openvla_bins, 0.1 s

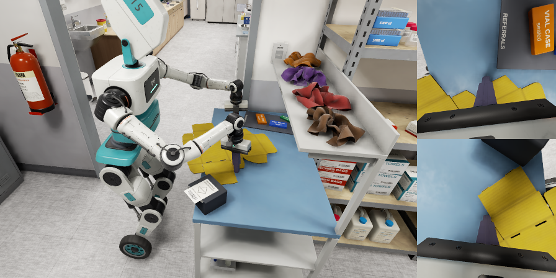R 133 144 1155, 9 84 53, -86 -20 47, 0. L 163 -71 1456, 6 81 58, 99 0 -10, 0. Base. Camera 1621, 2 -81 -58

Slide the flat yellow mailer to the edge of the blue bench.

122 128 129 129 127 131 0 123 128 128 129 128 130 0 128 128 128
